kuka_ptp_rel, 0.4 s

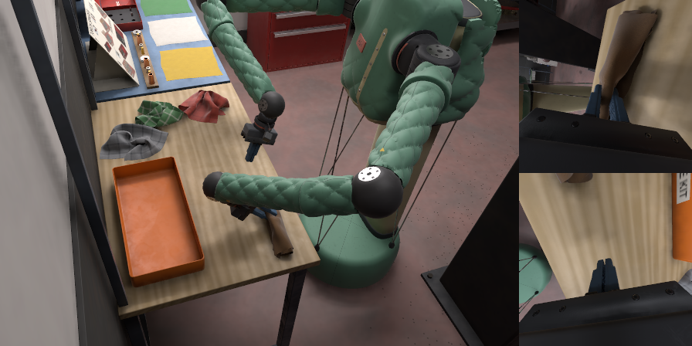R joints 89 20 -110 122 -127 72 20, 597 108 918, 37 15 -92, 93 0 37, 2. L joints 91 48 -120 100 114 -106 -46, 600 347 892, -76 24 -60, 62 1 -78, 15. Torso joints 733. Base. Camera 966 1176 2011, -25 -65 -72, -95 31 5

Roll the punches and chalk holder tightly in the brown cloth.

R: PTP_REL {A1 0.30, A2 0.43, A3 0.20, A4 0.21, A5 1.63, A6 0.18, A7 -0.66}
R: GRIP(6.0)
L: PTP_REL {A1 -0.09, A2 0.07, A3 0.00, A4 0.15, A5 -0.06, A6 0.10, A7 0.09}
L: GRIP(0.0)
